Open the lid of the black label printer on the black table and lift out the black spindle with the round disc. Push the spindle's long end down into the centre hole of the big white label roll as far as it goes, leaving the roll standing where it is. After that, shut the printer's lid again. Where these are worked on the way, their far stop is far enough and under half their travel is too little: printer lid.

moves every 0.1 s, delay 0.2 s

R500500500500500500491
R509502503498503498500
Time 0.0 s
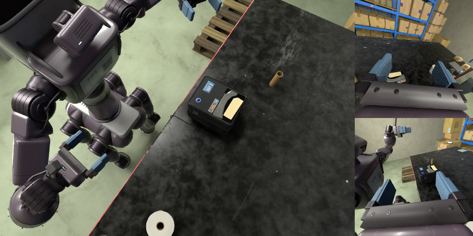C568 R444669299565507576576497435094e366738259 L525650402549507413414488450094e506697513

R523505508495507496484
R540511515491510494500
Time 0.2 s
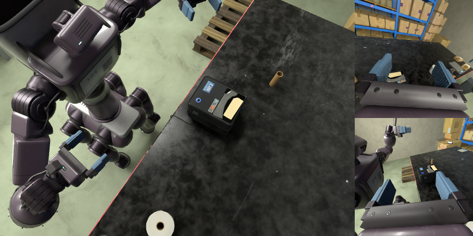C568 R444669299565507576576497435094e366738259 L525650402549507413414488450094e506697513

R552516520488513493490
R559523523486514493500
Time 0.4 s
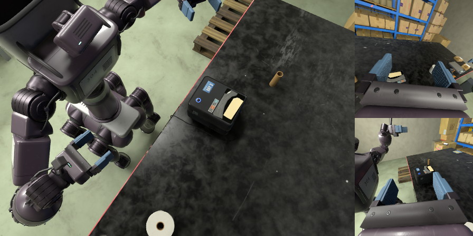C568 R450670301569508572572492431078e367737259 L525650402549507413414488450094e506697513

R560527525485513492495e530491493
R558532527484511492500e539501499
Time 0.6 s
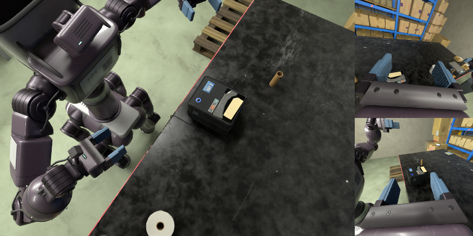C568 R464675306577511562563479425072e373733255 L525650402549507413414488450094e506697513

R557536528484509491495
R553540529483507491500
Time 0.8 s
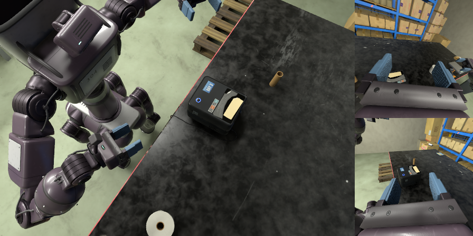C568 R473680310581512557558471424067e376732255 L525650402549507413414488450094e506697513

R550544530482504491495
R546547530481501490500
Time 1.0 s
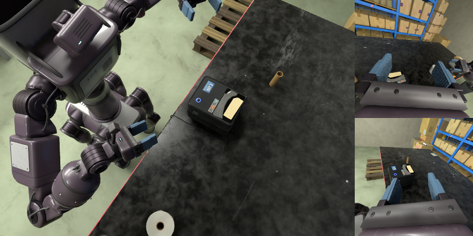C568 R484687316585513551551459425062e385734256 L525650402549507413414488450094e506697513

R543550531481499489494
R539553531481496489500
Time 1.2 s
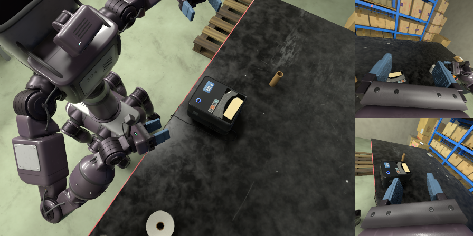C568 R496698323587513547546443432057e397741262 L525650402549507413414488450094e506697513

R535555532480494488495
R531557532480492486500
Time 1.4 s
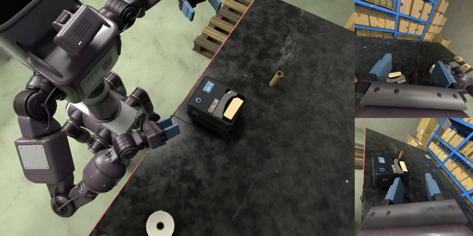C568 R504708330587513547542431441051e401747267 L525650402549507413414488450094e506697513

R527560532481489484500e512501504
R522561532481487483500e516488495
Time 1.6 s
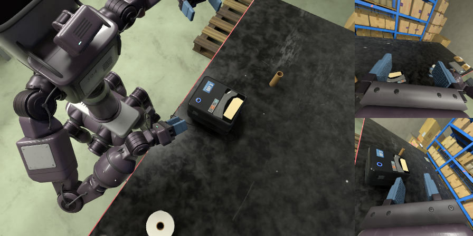C568 R509716334586512549539423450046e403748268 L525650402549507413414488450094e506697513

R518562532481485482500
R513560531483484482500
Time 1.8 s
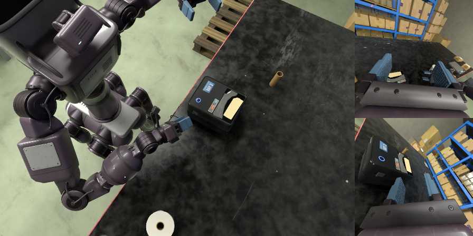C568 R514728341583508555533413463046e405749270 L525650403549507413414488450094e506697513

R510555527485484482500
R506547522487486484500
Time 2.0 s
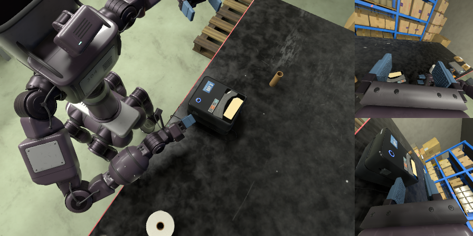C568 R517740347578505562524406478046e410745268 L525650402549507413414488450094e506697513

R504539520490488486500
R502528517492491489500
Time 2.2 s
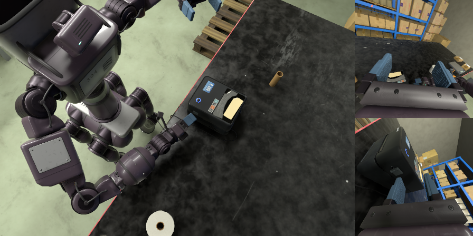C568 R518751352571502570514402489046e417739266 L525650402549507413414488450094e506697513

R503517513494494492500
R503507508497496496500
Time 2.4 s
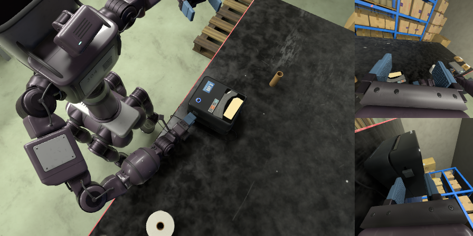C568 R519758356566500575505400496046e424735267 L525650402549507413414488450094e506697513

R502503504499498499500
hold
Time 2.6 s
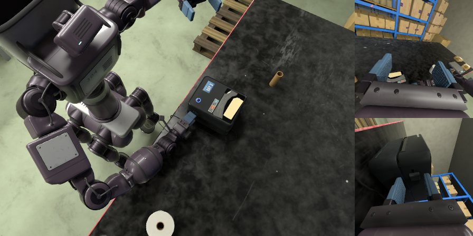C568 R520761359563500578500400499046e428734270 L525650402549507413414488450094e506697513

hold
hold
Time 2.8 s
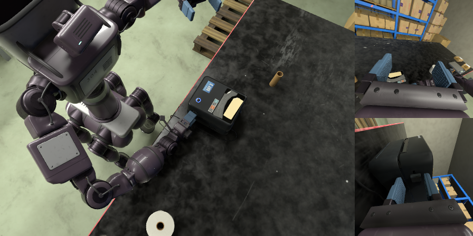C568 R520761359562500578500400500046e429733270 L525650403549507413414488450094e506697513

R503498502500500500491
R506497505
R508497507
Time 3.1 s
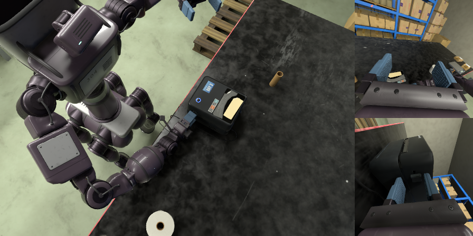C568 R520761359562500578500400500046e429733270 L525650402549507413414488450094e506697513

R506499507
R503500504
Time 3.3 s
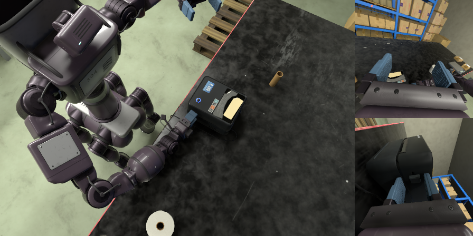C568 R521761360562500578500400500042e430733270 L525650402549507413414488450094e506697513

hold
R501500501500501500463
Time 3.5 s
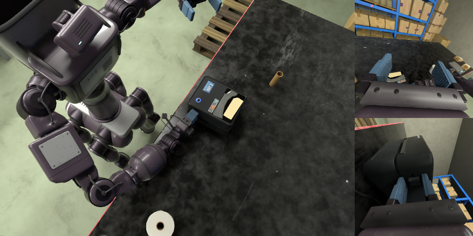C568 R522761361562500578500400500037e432733271 L525650402549507413414488450094e506697513

hold
hold
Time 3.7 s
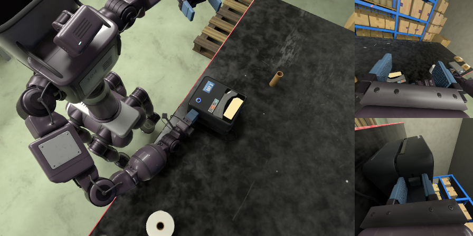C568 R522761361562500578500400500030e432734272 L525650402549507413414488450094e506697513

hold
R500503501
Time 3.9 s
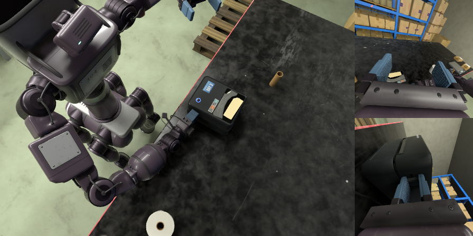C568 R523760361563500578500400500024e431734272 L525650402549507413414488450094e506697513

R500504501
R499505502
R496505503
R494505505
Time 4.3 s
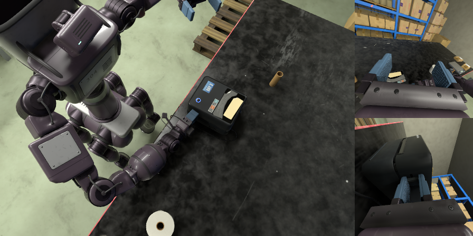C568 R523760361563500578500400500024e431734272 L525650402549507413414488450094e506697513

hold
hold
